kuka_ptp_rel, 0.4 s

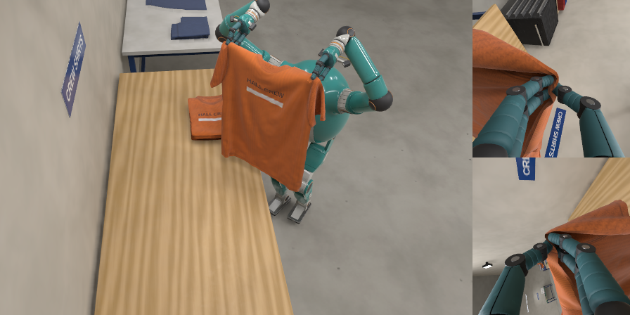R joints 154 71 -55 95 -107 104 51, 482 -201 1471, 94 -2 -35, -35 0 -94, 0, tips 0 -4 145, 12 3 147, -12 4 147. L joints 152 70 -51 95 -109 105 51, 477 197 1475, 94 0 -33, 33 1 94, 0, tips 0 7 145, 12 -4 147, -12 -3 147. Torso joints 411. Base. Camera 1696 727 2375, -57 -40 -72, -60 80 3

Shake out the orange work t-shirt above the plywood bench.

SET_base({forward -16.6, left -37.2, turn_left 3.30})
